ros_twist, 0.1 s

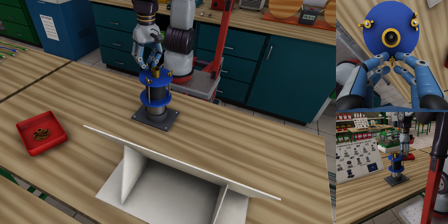R 641 11 221, 0 0 -100, 87 -50 0, 11, tips 19 -13 146, 18 14 146, -18 11 146, -18 -12 146. Base. Camera 1255 375 611, -68 -30 -66, -43 90 3

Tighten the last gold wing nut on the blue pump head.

twist: {linear: {x: 0.000, y: 0.000, z: 0.048}, angular: {x: 0.00, y: 0.00, z: 0.00}}
gripper: {position: 0.011}
thumb: {thumb_x: 0.000, thumb_y: 0.000, thumb_z: 0.000}
index: {index_x: 0.000, index_y: 0.000, index_z: 0.000}
middle: {middle_x: 0.000, middle_y: 0.000, middle_z: 0.000}
ring: {ring_x: 0.000, ring_y: 0.000, ring_z: 0.000}
cmd_vel: {linear: {x: 0.000, y: 0.000}, angular: {z: 0.00}}
